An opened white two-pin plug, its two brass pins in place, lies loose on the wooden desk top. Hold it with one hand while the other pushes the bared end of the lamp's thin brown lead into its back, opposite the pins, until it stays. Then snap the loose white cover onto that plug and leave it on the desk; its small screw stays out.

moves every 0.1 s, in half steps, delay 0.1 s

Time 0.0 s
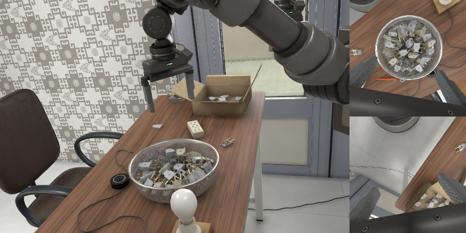C524 R582575530500600500411500454110e648486510 L482583451500600500411500453110e507502394

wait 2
L497498499502502499500
L493498497504506499500
L488498493506508501500
L483496492508512502500
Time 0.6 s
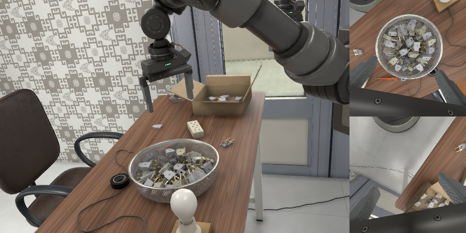C524 R582575530500600500411500454110e648486510 L481582450500600503410501457110e507503392

L477496491510516500500
L474496491513518501500
L471498489516522502500
L467498486517526503500
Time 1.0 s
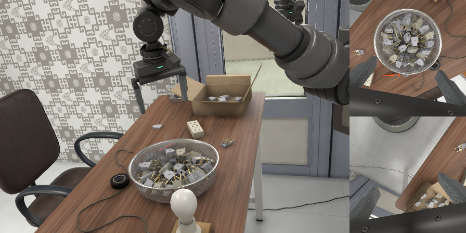C524 R582575530500600500411500454110e648486510 L475582448501599512405504470110e506507385

L463502484518528505500e490540456
L460504484522532507500
L458508485523536509500
L458512485522538511500e489552459
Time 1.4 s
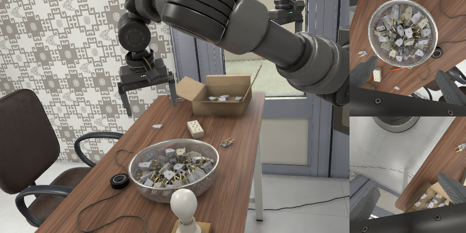C524 R582575530500600500411500454110e648486510 L467583445501596527400503494110e504516375

L458516488522540514500e484560462
L456520491522544519500e484564465
L455524494523546520500e484566472
L457530500523546523500e481570479
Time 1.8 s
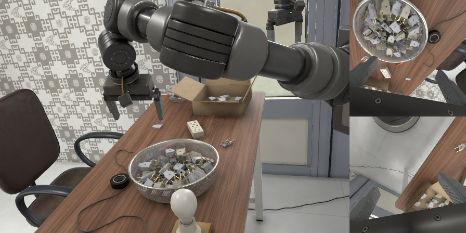C524 R582575530500600500411500454110e648486510 L458587443501590543404489525110e501530368

L458532506522548526500e479570487
L461534514522550529500e478568496
L464536522521550531500e476570504
L467536530519550535500e477568508
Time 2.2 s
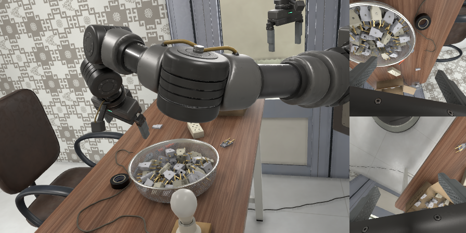C524 R582575530500600500411500454110e648486510 L449594446502582557423465553110e496545366

L470536537517552536500e475564517
L471532543517552539500e474554530
L474528551516552542500e473554535
L476524557515550543500e475544538
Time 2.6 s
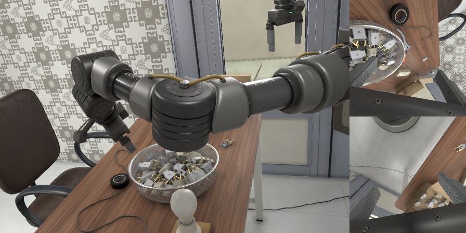C524 R582575530500600500411500454110e648486510 L443602455504575566462440570110e490558372

L478520561515548543500e474536544
L481516561513546544500e478532546
L485506563510544544500e481526547
L487502562510544544500e479518548
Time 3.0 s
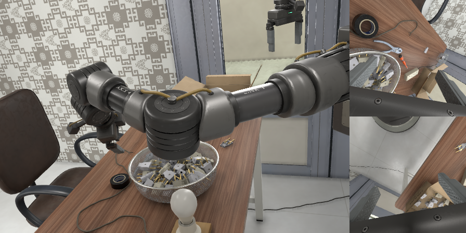C524 R582575530500600500411500454110e648486510 L439605468505569572508428569110e485565382

L487496562510542544500e482510548
L490494560508538543500e484506544
L492492556505536540500e485498546
L493486551506534537500
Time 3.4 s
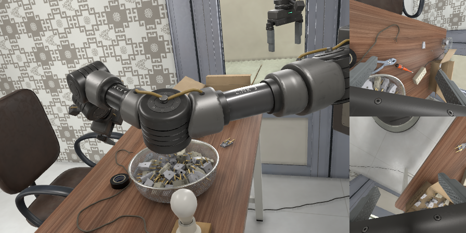C524 R582575530500600500411500454110e648486510 L436604481506567574549433556110e482566393

L493484546505530535500
L494486541505526533500
L495486535505522528500
L496486529503518522500
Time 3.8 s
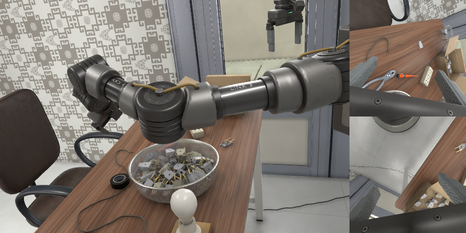C524 R582575530500600500411500454110e648486510 L435601490505565576574446541110e480565401

L497488524501514519500
L498490518500510514500
L500494510501506509500
hold
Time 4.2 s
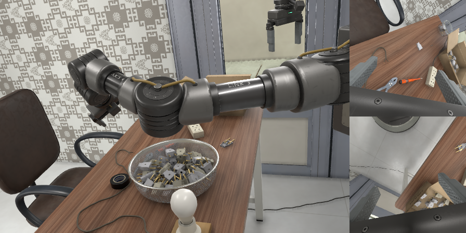C524 R582575530500600500411500454110e648486510 L434599494504565576582455535110e480564405

L501498502501502502500
L500498500
hold
hold
R477526487487520502460 L496528512483492504460e498494518
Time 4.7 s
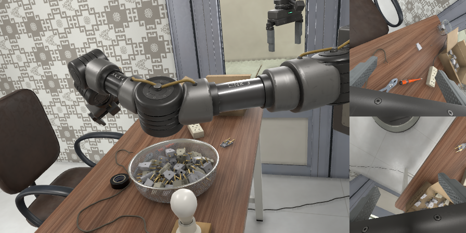C524 R582575530500600500411500454110e648486510 L434599494505565576583455534110e480564405

R451554470475540505460 L494558526466486506460e493490551
R433574466466548506460 L491578540460484508460
R426578466466550506460 L490586543460484508460
R424578462467548505460 L491586540464484507460
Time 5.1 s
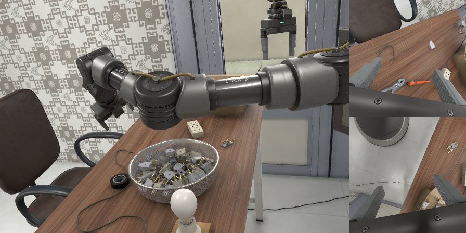C524 R571586524494598482402491481077e641500526 L433612500495581559581468550081e479563418

R423576458470546506471 L493582539466486506470
R423576458473540506500 L491578537466486506500
R424578462476536507500 L493572536466486506500
R424580462476536507500 L495560528468486507500
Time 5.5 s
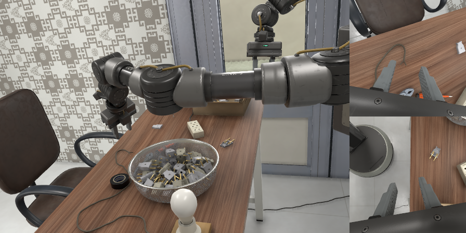C524 R555602516483592465402487514041e631519537 L431629508486592536576486564044e482565443

R424578462475538505500 L496544519473488506500
R424576462475540505500 L497522509485494506500
R421576462473542506500
R425572464471544507500 L499500498498500501500
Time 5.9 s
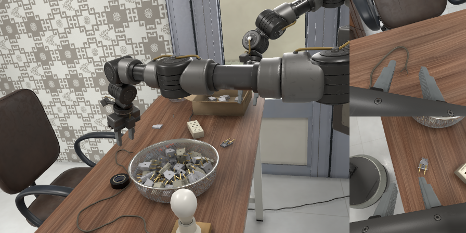C524 R539619509469584455411490544041e623541541 L430637512481596520571500570044e488565458

R426568466471546507500
R437558475475540505500
R453546481479532505500
R472524487488520503500 L501498497
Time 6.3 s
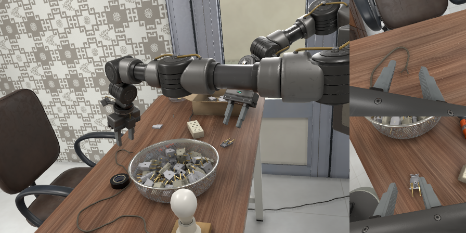C524 R524633502452573452428499569041e619561541 L430637512481596519572500570044e489565459

hold
hold
hold
R501500502
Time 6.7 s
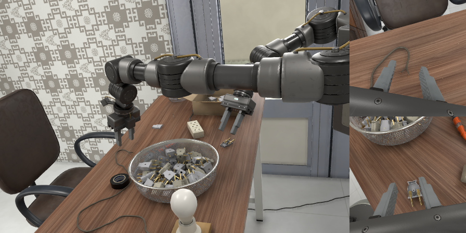C524 R522634501448571452432500574041e619563541 L430637511481596519572500570044e489565459

R500504500 L500500500
R500510500
R500512500
R499510503
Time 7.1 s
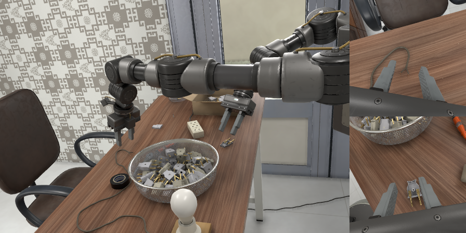C524 R522636501448571452432500573041e618564541 L430637511481596519572500570044e489565459

R498510501
R498510501
R498510501
R498512501
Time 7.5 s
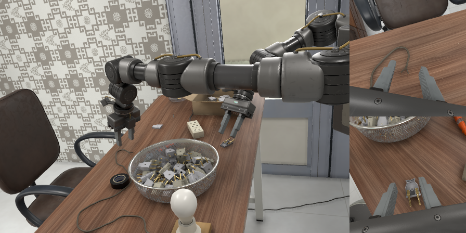C524 R522638502448571452432500573041e618566540 L430637511481596519572500570044e489565459

R500512500
R500510500
R499510503
R499512503
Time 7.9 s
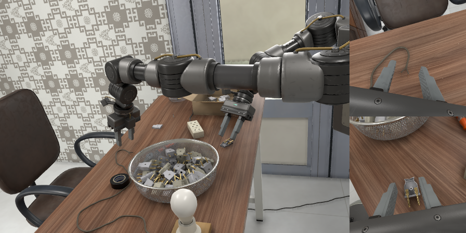C524 R521641502448571452432500573041e617568539 L430637511481596519572500570044e489565459

R500512500
R500510500
R500510500
R500512500
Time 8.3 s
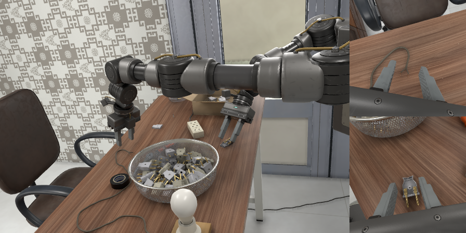C524 R521643502448571452432500573041e617569539 L430637511481596519572500570044e489565459

R500512500
R500510500
R502506499
R502504499
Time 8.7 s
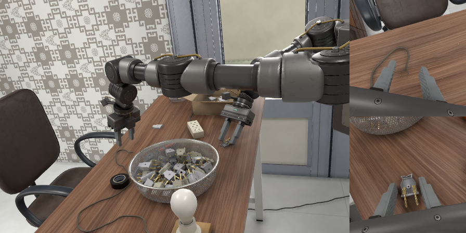C524 R521646502448571452432500573041e617571539 L430637511481596519572500570044e489565459

R501506502
R500506500
R500500500
hold
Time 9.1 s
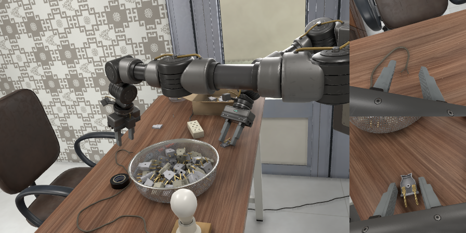C524 R521646502448571452432500573041e617571538 L430637511481596519572500570044e489565459

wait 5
R502498499
R502498499500498500460
R500498500
hold
hold
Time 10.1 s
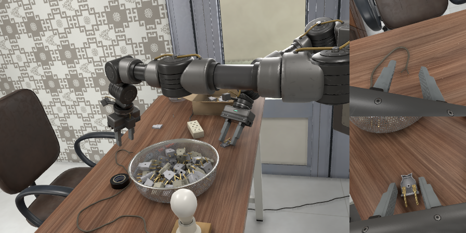C524 R521646502449571452432500573032e617571538 L430637511481596519572500570044e489565459

hold
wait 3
L500502500500500500467
L500506500
L501510502500502500500
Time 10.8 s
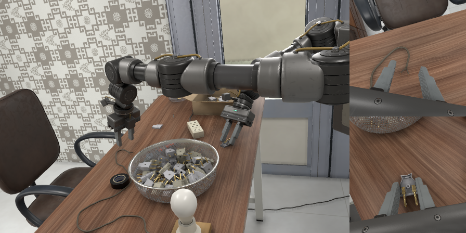C524 R521646502449571452432500573030e617571538 L430638511481596519572500570029e489566459

L501510502
L501510502500502500500
L501512502
L501512502500502500500
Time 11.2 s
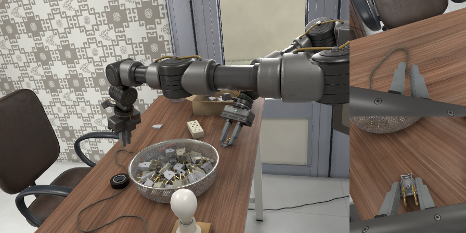C524 R521646502449571452432500573030e617571538 L430640512481596520573500569011e489567460

L500510500
L500510500500502500500
L499512503
L499510503
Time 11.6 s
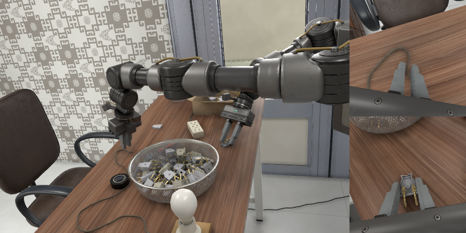C524 R521646502449571452432500573030e617571538 L430643512481596520573500568011e490569461

L501510502
L500510500
L500512500
L500512500500502500500
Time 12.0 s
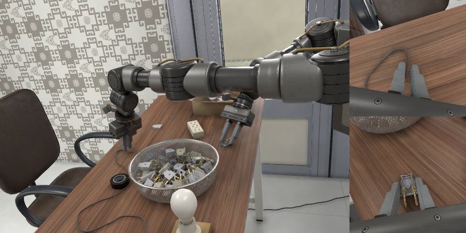C524 R521646502449571452432500573030e617571538 L430645512481596520573500568011e491570463

L502510499
L500506500
L500506500
L501506502
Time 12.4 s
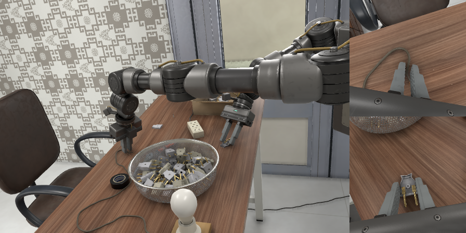C524 R521646502449571452432500573030e617571538 L430647512482596520574500567011e491571463

L500504500
L500504500
L500506500
L500500500
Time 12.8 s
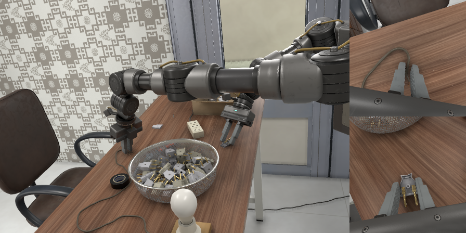C524 R521646502449571452432500573030e617571538 L430647512481596520574500567011e491572464

hold
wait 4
L500500500500500500488
hold
hold
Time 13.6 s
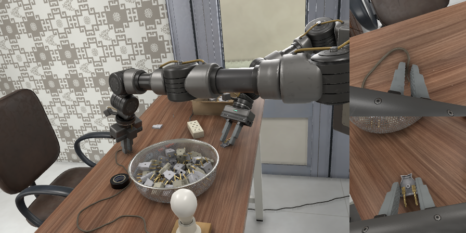C524 R521646502449571452432500573030e617571538 L430647512482596520574500567011e492571464

hold
hold
hold
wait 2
L511496502500488500500
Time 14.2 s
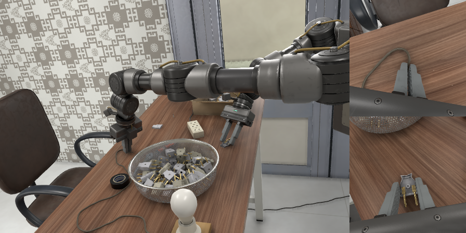C524 R521646502449571452432500573030e617571538 L430648512482596520574500567004e492571464

L522494504500476500500
L523492506501470502500
L523496506500470500500
L526498509500472500500
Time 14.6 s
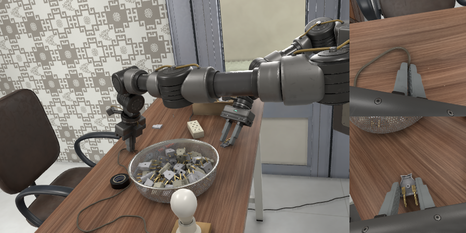C524 R521646502449571452432500573030e617571538 L434647513477596516559500581004e488572456

L527500508500472500500
L525500505500472500500
L524500503500472500500
L525500505499472498500
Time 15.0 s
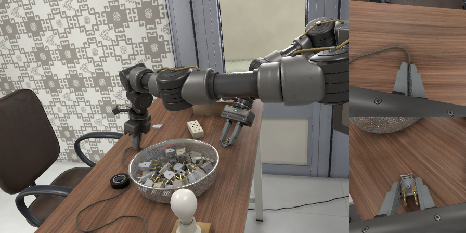C524 R521646502449571452432500573030e617571538 L439647515474596511541500591004e488573456

L527500508499472498500
L527498508500472500500
L526500506500472500500
L523500506500472500500e508494516
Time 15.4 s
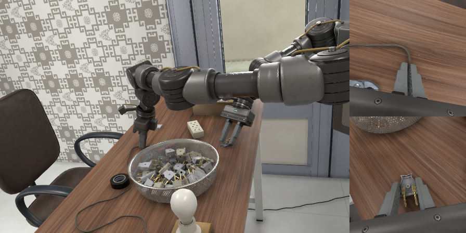C524 R521646502449571452432500573030e617571538 L445647516473596506521500598004e489574459

L525500505500472500500e508488519
L526498506500472500500e509486520
L526498506500472500500e511490524
L525500505500472500500e511494524
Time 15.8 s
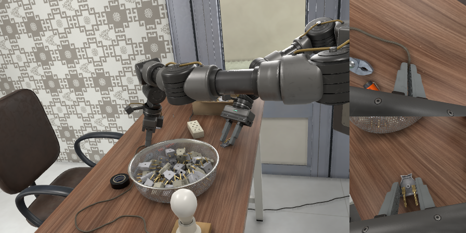C524 R521646502449571452432500573030e617571538 L450646517472596500500500600004e491572463

L526502506499472498500e517490525
L525504505497472499500e515488526
L522502504498476501510e515488522
L513502501500484500508
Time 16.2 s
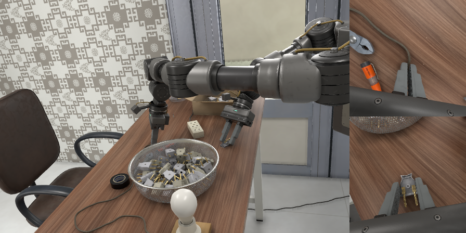C524 R521646502449571452432500573030e617572539 L455647518473596494480501598004e494570468

L506500501
hold
hold
hold
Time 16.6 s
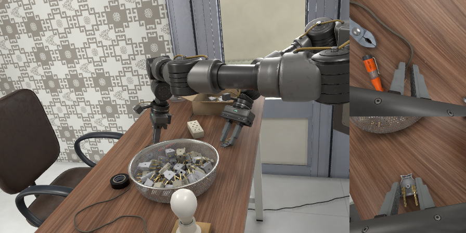C524 R521646502449571452432500573030e617571538 L456647519473596494477500597012e494569468

L503500501501502497497
L517484503504502481500
L529470507507500461500
L537468509511500452500
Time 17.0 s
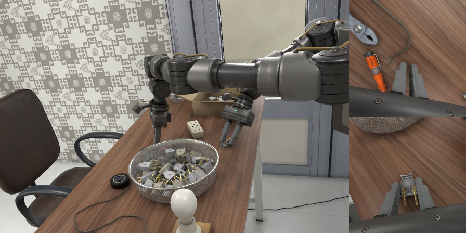C524 R521646502449571452432500573030e617571538 L459644519487599496478501598008e495566470

L537476509510500454500
L522484507507500471500e529488539
L509492506e513494515
L503498501501500497500
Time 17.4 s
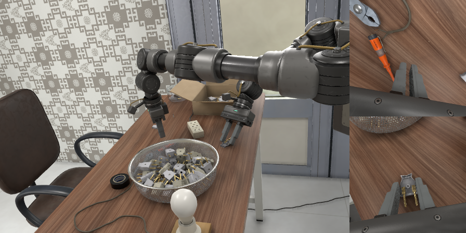C524 R521646502449571452432500573030e617571538 L464640521509600501478501598008e500563477

hold
hold
hold
L502500499
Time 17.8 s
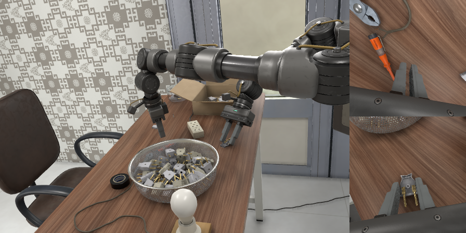C524 R521646502449571452432500573030e617571538 L464641521509600501478501598008e501563477

L498498494500510500500
L493496483500532500500e483480478
L488496475500554500500e473466467
L485496464500566500500e476464465
